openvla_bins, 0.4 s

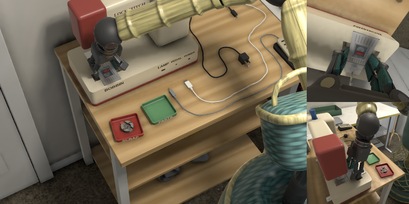R -158 -119 1638, -15 32 93, -88 39 -28, 57. Camera 1351, -1 -59 -81

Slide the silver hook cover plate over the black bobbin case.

128 128 128 128 128 128 152
